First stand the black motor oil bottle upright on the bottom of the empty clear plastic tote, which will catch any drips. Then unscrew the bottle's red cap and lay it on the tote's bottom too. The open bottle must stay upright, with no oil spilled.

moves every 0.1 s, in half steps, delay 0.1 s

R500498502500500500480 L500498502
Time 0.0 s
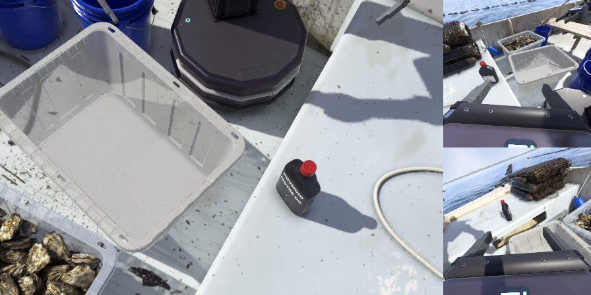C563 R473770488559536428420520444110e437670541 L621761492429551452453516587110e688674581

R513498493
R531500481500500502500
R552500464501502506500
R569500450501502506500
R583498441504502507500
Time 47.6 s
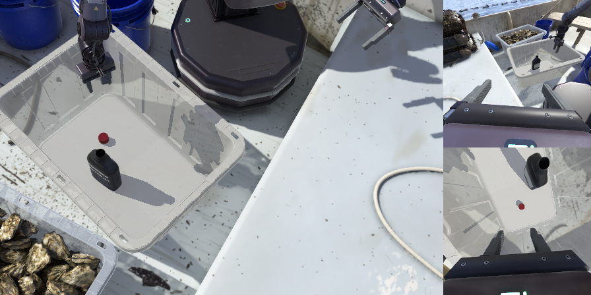C563 R437874495500600500416500446056e443749545 L621788492429551452453516587110e691783594

done
